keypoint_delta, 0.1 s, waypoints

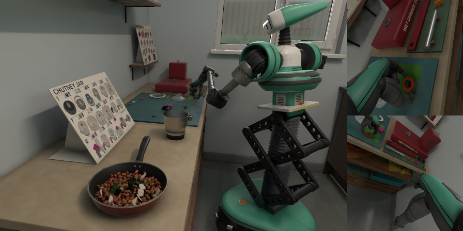R 575 285 1806, 0 100 -1, -86 0 50, 96, tips 15 -12 123, 21 106 124, 4 106 125, -13 107 122, -28 104 102. L 174 412 1702, -10 99 -6, 58 1 -82, 32, tips 15 -14 125, 15 -79 125, 6 -44 74, -10 -40 66, -21 -39 60. Base. Camera 1244, 1 32 95, 100 -3 0

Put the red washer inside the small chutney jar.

R500500500500500500500500500t500500500i500500500m500500500r500500500l500500500 L500500500497500503503501496t500500500i500500500m500500501r500500501l501500500 B500500500
